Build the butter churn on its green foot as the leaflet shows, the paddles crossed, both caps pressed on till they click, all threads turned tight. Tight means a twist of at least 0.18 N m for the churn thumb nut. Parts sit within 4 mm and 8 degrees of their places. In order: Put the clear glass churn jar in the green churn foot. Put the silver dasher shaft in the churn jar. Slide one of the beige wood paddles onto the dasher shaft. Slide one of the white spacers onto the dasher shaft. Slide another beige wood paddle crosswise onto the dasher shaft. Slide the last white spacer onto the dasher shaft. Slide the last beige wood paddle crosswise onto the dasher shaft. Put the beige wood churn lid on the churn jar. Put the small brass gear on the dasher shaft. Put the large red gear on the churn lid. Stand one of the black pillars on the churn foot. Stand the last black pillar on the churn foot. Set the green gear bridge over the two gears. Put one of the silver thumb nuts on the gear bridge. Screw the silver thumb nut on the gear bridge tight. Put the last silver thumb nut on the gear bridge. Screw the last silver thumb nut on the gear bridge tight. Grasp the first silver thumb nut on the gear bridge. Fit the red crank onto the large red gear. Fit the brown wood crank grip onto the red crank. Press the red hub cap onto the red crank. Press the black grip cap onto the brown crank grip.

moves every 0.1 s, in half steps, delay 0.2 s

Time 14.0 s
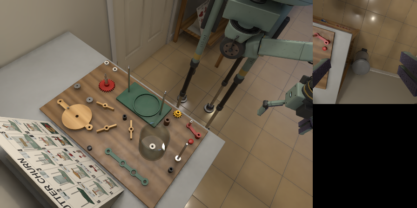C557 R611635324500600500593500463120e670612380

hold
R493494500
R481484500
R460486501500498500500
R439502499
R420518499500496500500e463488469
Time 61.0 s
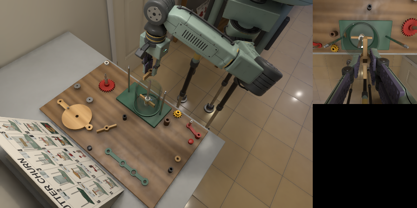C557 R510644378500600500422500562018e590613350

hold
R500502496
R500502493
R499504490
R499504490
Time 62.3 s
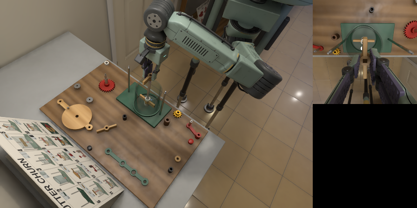C557 R510646373500600501422499562018e591615349

R499510497
R500510500
R500510500
R500508500
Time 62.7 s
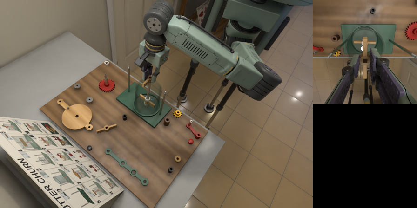C557 R510648372500600501422499562018e591617348

R500506500
R500502500
hold
hold
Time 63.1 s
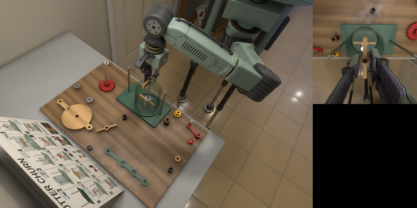C557 R510649372500600501422499562018e591618348

R500520500e504504498
R500544500e509514494
R500564500
R500576500
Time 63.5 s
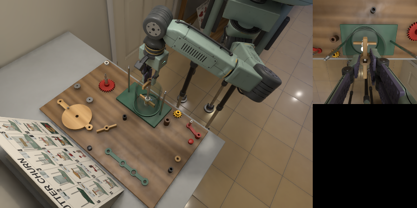C557 R510652372500600500422500562018e592618347

R500578500e506538487
R500574500e506532490
R500558500
R500540500
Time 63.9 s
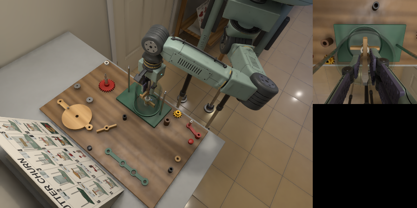C557 R510668372500600501422500562018e593625345

R500518500
hold
hold
hold
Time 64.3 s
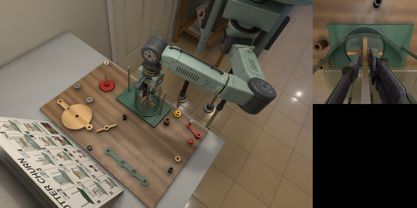C557 R510675372500600501422499562018e594630344

R500500500498500499512
hold
hold
hold
hold
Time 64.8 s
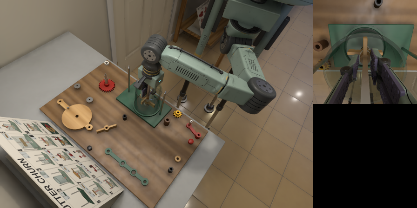C557 R510675372500600500422500562026e594630344

hold
R500490500
R500472500
R500448500
R500426500e498462511
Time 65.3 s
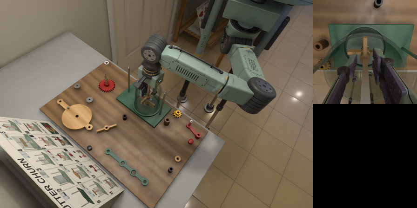C557 R510675372500600500422500562030e594630344

R499414502e495452516
R499410502e491450518
R492420509500502500508
R484438518
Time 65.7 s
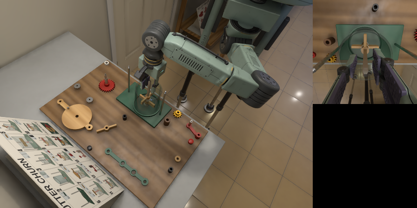C557 R510660372500600500422500562030e593622346

R472464534
R456482555500502500500e446478523
R446496570500504500500e436480526
R439502578500504500500e427488530
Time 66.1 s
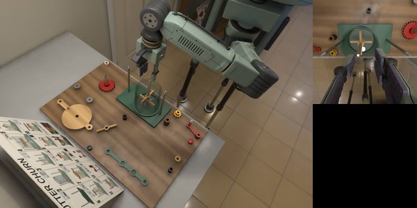C557 R506646376500600500422500563038e587615350

R438516577e426496531
R440534573500504500500e433506529
R445548569e436514526
R448558569501504503500e439520526
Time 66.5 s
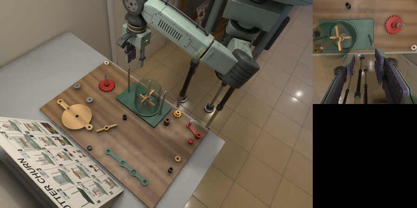C557 R495646391500600500424500565038e572612356

R446562568e438524527
R446560568502502501500e438526532
R446560568500504500500e436526538
R446560568e440528540
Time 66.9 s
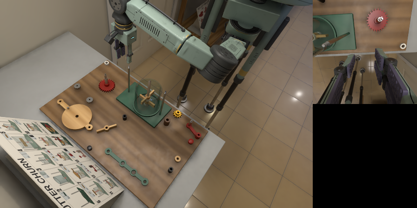C557 R482658407500600500426500567038e558616362

R446560568501502503500e439528544
R447560566501504503500e442530547
R452560562e448532545
R457554553e457528542
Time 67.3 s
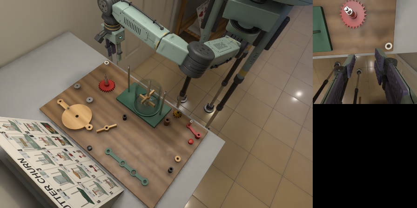C557 R471670420501600500427501568038e543621372

R467546541502502501500
R481534523
R491522511
R497510505
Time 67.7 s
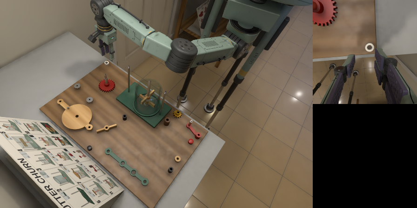C557 R461683434501600500428501570038e533628381

hold
hold
R496512495
R491524492
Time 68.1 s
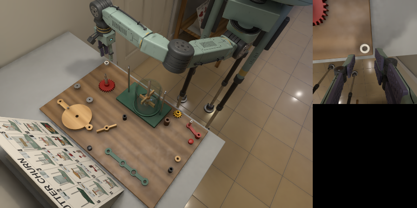C557 R460686435500600500429500570038e532630382

R491534492
R493536493
R496532495e498508499
R499522497499500502500
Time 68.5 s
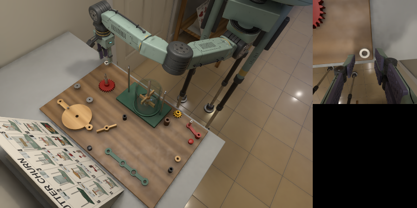C557 R458690434500600500429500570038e532632382

R500510500
hold
hold
R500498500500500500475
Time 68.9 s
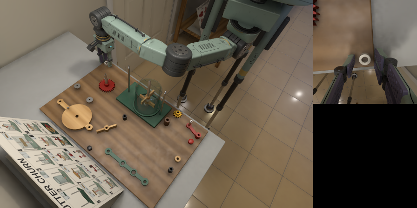C557 R458695434500600500429500570038e532634381

hold
hold
hold
hold
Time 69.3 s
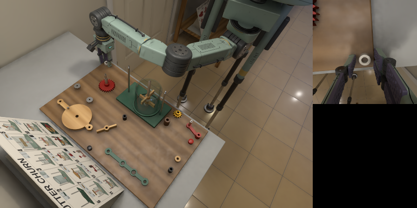C557 R458695434500600500429500570032e532634381

hold
hold
hold
R500500500500500500490
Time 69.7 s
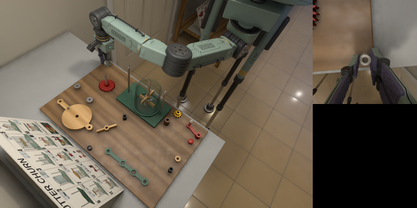C557 R458695434500600500429500570020e532634381

hold
hold
hold
hold
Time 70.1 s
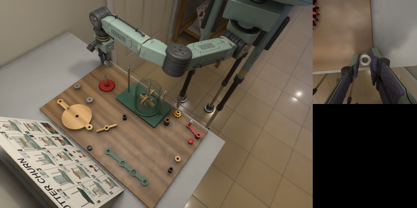C557 R458695434500600500429500570020e532634381

R506482494
R513462487
R528444470500502500500
R540438454
R551432445e550460454
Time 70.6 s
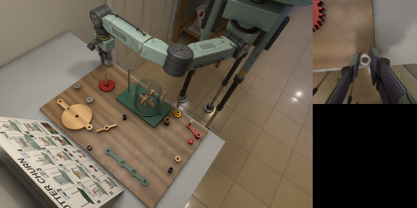C557 R459691432499600500429500570020e533632380

R557430439501502498500e559458452
R558430437e562462454
R558430437499502497500e562466458
R557430439499502497500e560468464
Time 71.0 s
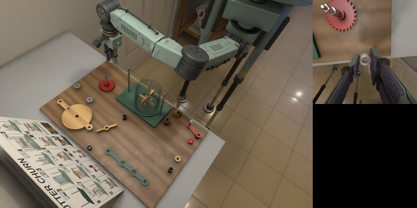C557 R469677421499600500430499571020e544624370

R558428437499504497500e565470465
R558430437e564472469
R557432436e564474474
R558438437501502498500e564480474
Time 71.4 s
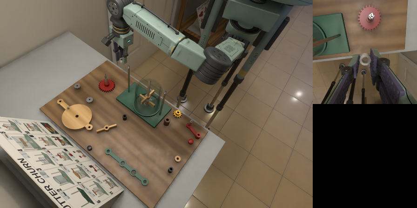C557 R480664410499600500431499572020e558617361

R560444434e565484475
R568458425498504499500e575492471
R572476423e578504469
R566490428e574510473
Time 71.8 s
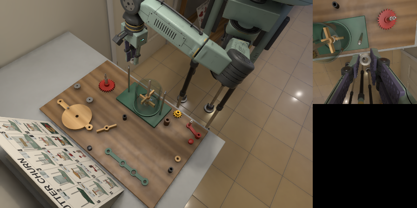C557 R494648394499600500432499573020e572613355

R558496435501502498500e565512479
R542502451
R528506470
R513506487
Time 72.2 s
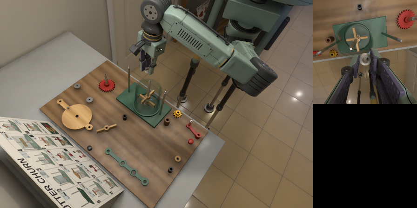C557 R509645379499600500433499574020e589615350

R503504495
hold
R500500500
hold
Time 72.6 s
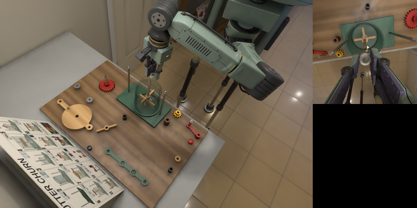C557 R512646375499600500434499575020e593616348

R497502498
R494504494
R493506493
R492506495
R492506495
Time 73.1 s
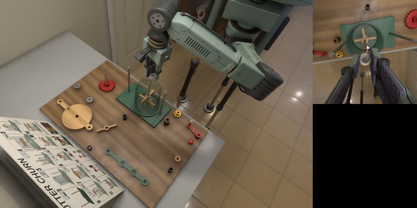C557 R512646374499600500434500575020e592617348

R494506494
R496508495
R495508497
R497510498
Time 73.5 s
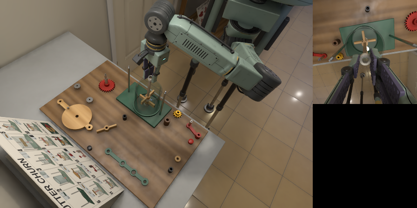C557 R510647373500600500434500575020e591618348

R498510499
R501510498
R500510500
R500508500
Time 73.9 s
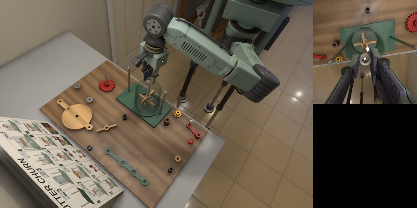C557 R509649372499600500433500575020e591619347

hold
hold
hold
R500516500e506500499
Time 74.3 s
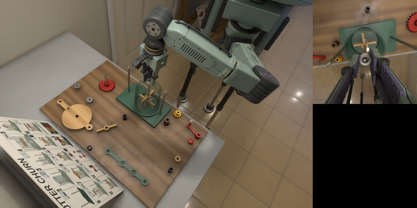C557 R509651372499600500434500575020e591620347

R500538500
R500556500
R500568500500502500500
R500570500e506532490
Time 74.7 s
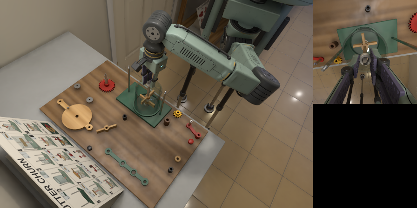C557 R510656372500600500433500575020e592621347

R502566501500500500500e510524492
R502550501e506520494
R500532500
R500516500
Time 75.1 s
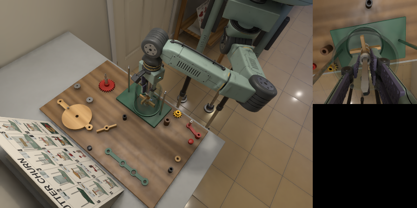C557 R510669372500600500434500575020e593628344

hold
hold
hold
R500502500500500500512
hold
